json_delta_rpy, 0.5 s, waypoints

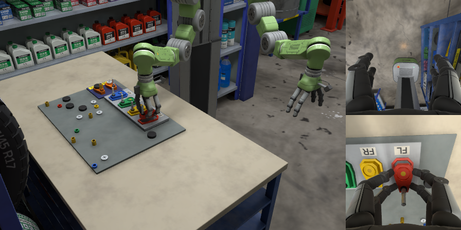R 275 -502 65, 0 0 -100, 99 12 1, 35, tips 18 -25 146, 18 26 146, -18 21 145, -18 -20 145. L 601 57 76, 0 0 -100, 0 -100 0, 126, tips 18 74 147, 18 -74 147, -18 -74 147, -18 74 147. Base. Camera 1335 -1005 826, -72 42 -55, 51 86 -1

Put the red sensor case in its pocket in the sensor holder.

{"right": {"position": {"x": -1.7, "y": 1.0, "z": -16.0}, "rotation": {"roll": 0.0, "pitch": 0.0, "yaw": 0.1}, "grip": 0.16, "thumb": {"thumb_x": -0.1, "thumb_y": 16.4, "thumb_z": -5.6}, "index": {"index_x": 0.0, "index_y": -23.8, "index_z": -8.8}, "middle": {"middle_x": 0.0, "middle_y": -16.0, "middle_z": -6.0}, "ring": {"ring_x": 0.0, "ring_y": 16.0, "ring_z": -5.3}}, "left": {"position": {"x": -0.2, "y": -0.1, "z": 0.6}, "rotation": {"roll": -0.1, "pitch": 0.0, "yaw": 0.0}}, "base": {"forward": 0.1, "left": 0.4, "turn_left": 0.0}}
